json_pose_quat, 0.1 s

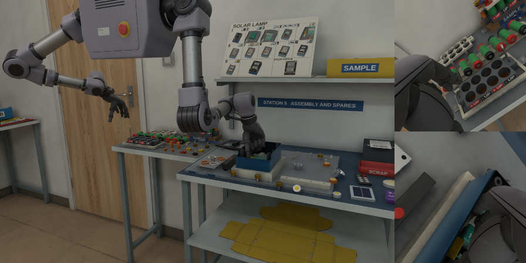R 282 -336 65, -43 -17 -89, 90 -4 -43, 23, tips 15 20 125, 23 73 125, 5 44 74, -11 40 66, -27 37 59. L 275 360 178, 0 0 -100, -100 0 0, 96, tips 15 12 123, 26 -105 124, 5 -106 125, -16 -106 122, -40 -102 103. Base. Camera -825 -715 451, 85 48 -23, 48 -87 -3
{"right": {"position": [0.282, -0.336, 0.065], "rotation": [0.096, -0.688, -0.686, 0.219], "gripper": 0.023, "thumb": [0.015, 0.020, 0.125], "index": [0.023, 0.073, 0.125], "middle": [0.005, 0.044, 0.074], "ring": [-0.011, 0.040, 0.066], "little": [-0.027, 0.037, 0.059]}, "left": {"position": [0.275, 0.360, 0.178], "rotation": [0.000, 0.707, -0.707, 0.000], "gripper": 0.096, "thumb": [0.015, 0.012, 0.123], "index": [0.026, -0.105, 0.124], "middle": [0.005, -0.106, 0.125], "ring": [-0.016, -0.106, 0.122], "little": [-0.040, -0.102, 0.103]}, "base": [0.000, 0.000, 0.000]}

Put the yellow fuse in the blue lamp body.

{"right": {"position": [0.281, -0.337, 0.063], "thumb": [0.015, 0.021, 0.125], "ring": [-0.011, 0.041, 0.066], "little": [-0.027, 0.038, 0.059]}}
